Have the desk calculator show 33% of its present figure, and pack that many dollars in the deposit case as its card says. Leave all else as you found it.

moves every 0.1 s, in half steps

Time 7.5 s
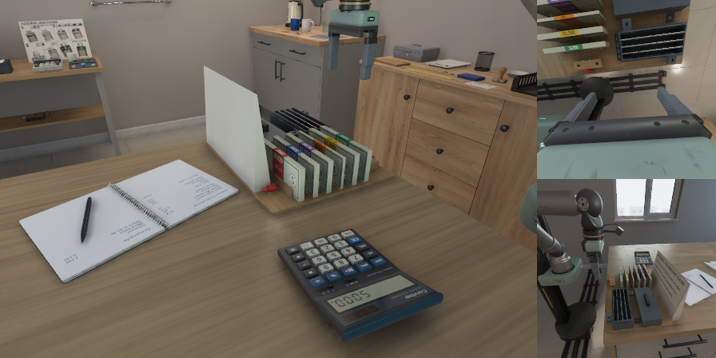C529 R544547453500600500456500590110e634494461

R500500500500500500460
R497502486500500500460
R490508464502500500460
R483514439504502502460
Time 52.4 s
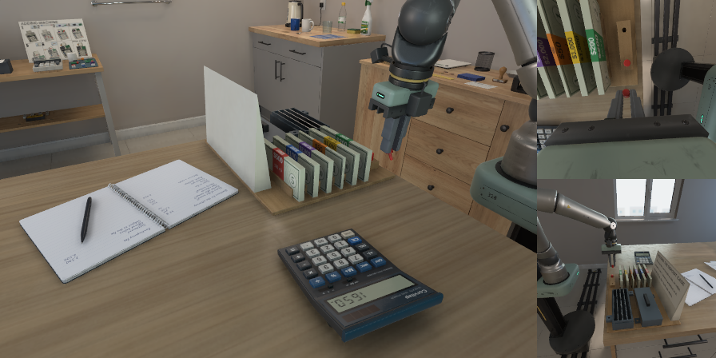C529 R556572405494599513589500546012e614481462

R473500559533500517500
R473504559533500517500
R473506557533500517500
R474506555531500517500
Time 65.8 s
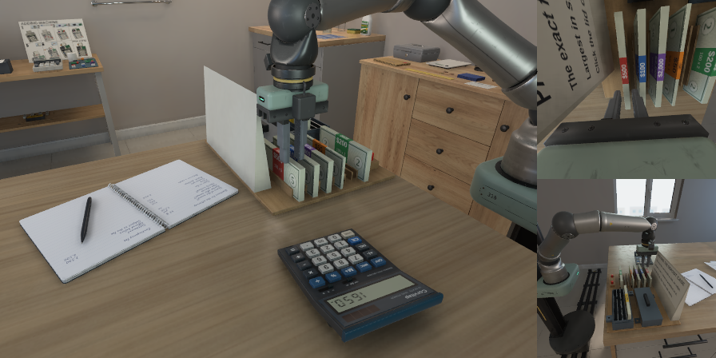C529 R509570390500600500589500546019e579506448

R500512500500500502500
R500508500
hold
R500502500
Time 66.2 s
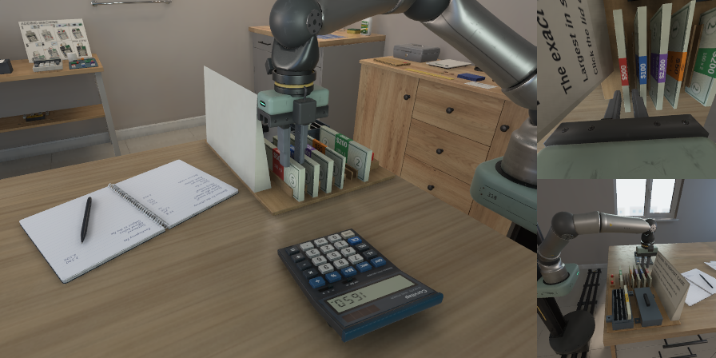C529 R509572390500600500589500546019e578506448

R500500500500500500481
R500500500
hold
hold
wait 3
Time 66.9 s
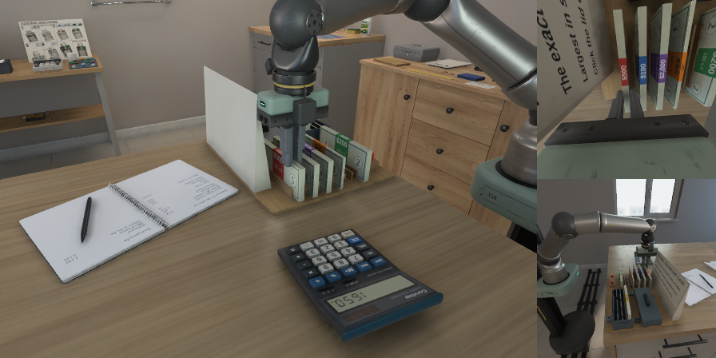C529 R509572390500600500589500546010e578506448

R500478500
R500454500
R500436500
R500432504
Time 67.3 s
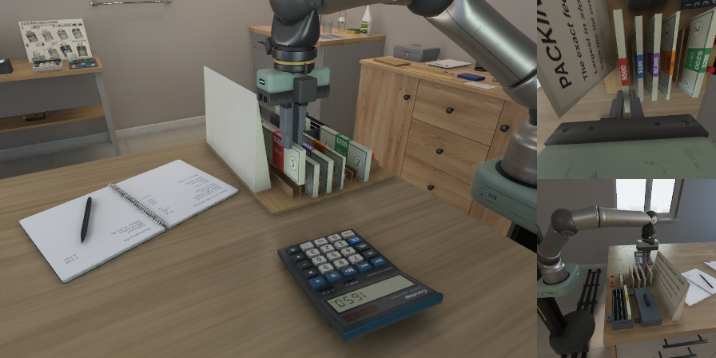C529 R509563390500600500589501546010e580504447

R505440520
R510452540
R511462567
R514464585
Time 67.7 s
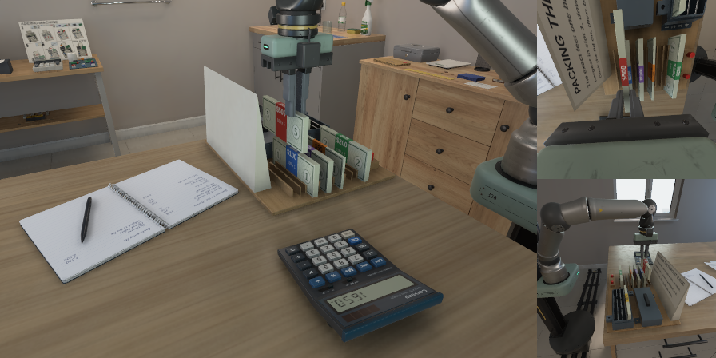C529 R511551401499600500589501546010e585499451

R518466593e537482558
R520470595
R518476597
R518478597
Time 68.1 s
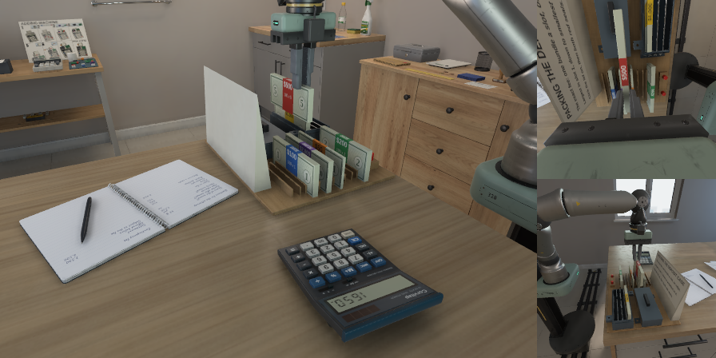C529 R515545422499600500589501546010e594495464

R518480597500498500500
R518484597
R518490595
R516498589
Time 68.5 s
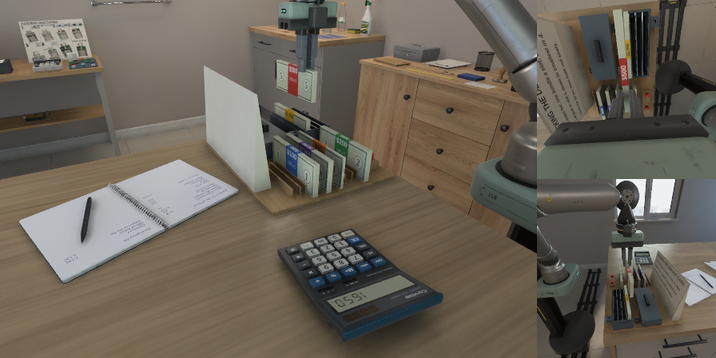C529 R519542444499600499589501547010e604493473

R513512565
R508530538
R501554516
R500568504
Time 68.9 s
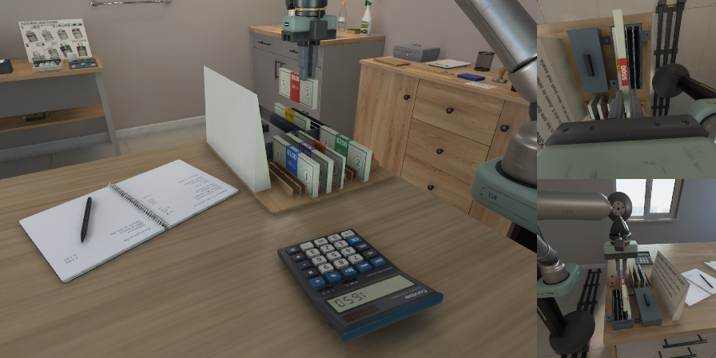C529 R521549451499600500588501547010e607494479

R500560500
R500542500
R500522500
R500508500
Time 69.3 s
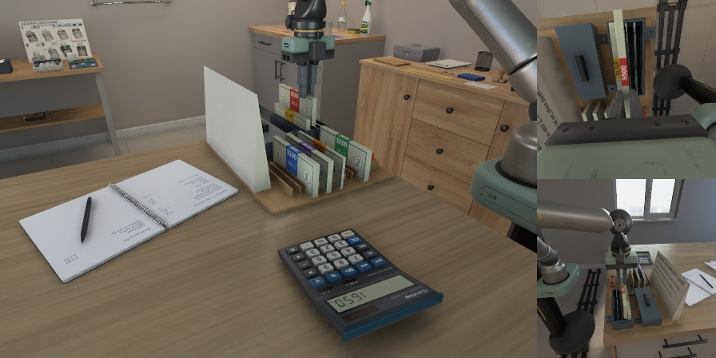C529 R521559451499600500588501547010e606497481

R500502500
hold
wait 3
R502500500
R502504498502500498500
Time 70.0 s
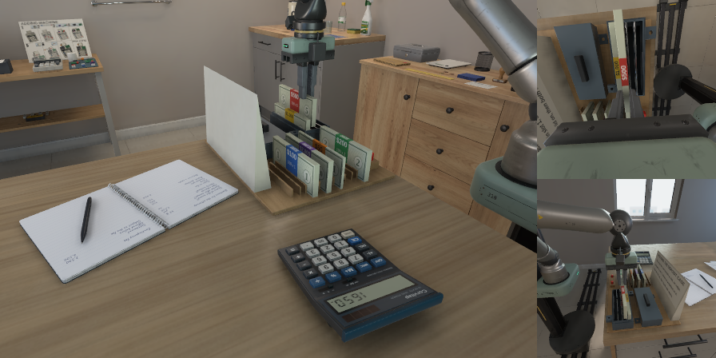C529 R521559451499600500589501546010e606497481

R502510498
R500516498500500500500
R500524500
R500532500
